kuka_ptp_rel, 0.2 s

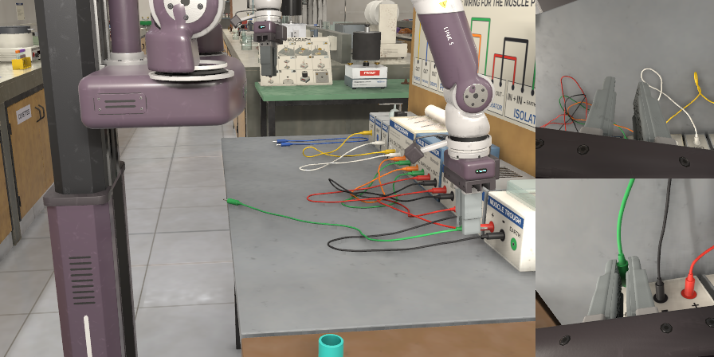R joints 3 55 23 80 2 18 -5, 511 -209 859, 9 1 -100, 0 100 1, 11. L joints 60 21 20 105 6 45 -90, 240 470 1048, -1 -18 -98, 42 89 -17, 23. Torso joints 799. Base. Camera 91 -1133 1217, 9 96 -28, 100 -9 -1

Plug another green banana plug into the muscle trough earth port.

R: PTP_REL {A1 -0.26, A2 5.93, A3 -2.35, A4 -6.66, A5 -0.35, A6 2.90, A7 0.47}
R: GRIP(0.0)
L: PTP_REL {A1 0.24, A2 -0.14, A3 0.04, A4 0.15, A5 0.06, A6 -0.07, A7 -0.29}
